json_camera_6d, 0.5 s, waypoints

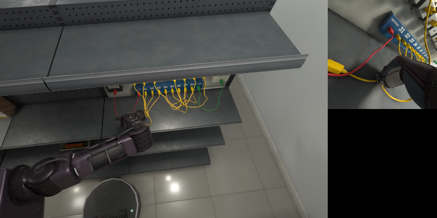R -154 64 1048, 6 46 88, 42 -82 40, 0, tips 11 34 105, 21 37 104, 2 42 106, -11 38 103, -23 40 92. Base. Camera 2001, -1 -50 -87
{"arm": {"position": [-0.154, 0.064, 1.048], "rotation": [-0.906, -0.348, 0.243, 0.420, -0.815, 0.399], "gripper": 0.000, "thumb": [0.011, 0.034, 0.105], "index": [0.021, 0.037, 0.104], "middle": [0.002, 0.042, 0.106], "ring": [-0.011, 0.038, 0.103], "little": [-0.023, 0.040, 0.092]}, "base": [0.000, 0.000, 0.000]}

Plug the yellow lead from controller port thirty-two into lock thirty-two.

{"arm": {"position": [-0.152, 0.070, 1.046], "rotation": [-0.890, -0.375, 0.260, 0.452, -0.801, 0.392], "gripper": 0.000, "thumb": [0.015, 0.056, 0.095], "index": [0.016, 0.030, 0.100], "middle": [0.004, 0.034, 0.103], "ring": [-0.011, 0.038, 0.103], "little": [-0.023, 0.040, 0.092]}, "base": [0.000, 0.000, 0.000]}
